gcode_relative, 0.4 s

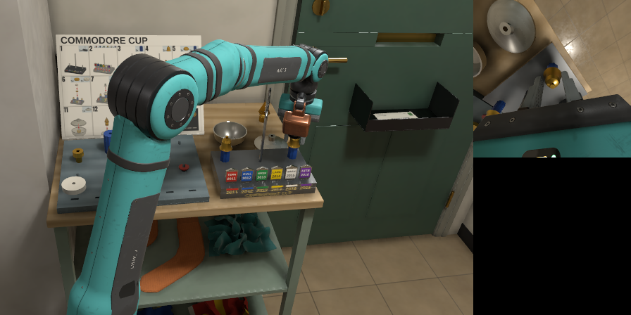R 658 -404 881, 0 0 -100, -16 -99 0, 35. Camera -502 -244 1590, 82 0 -57, 5 -100 8

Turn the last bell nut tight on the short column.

G91 G1 X0.8 Y-0.5 Z-0.4 A0.1 B-0.1 C44.7 S39.9
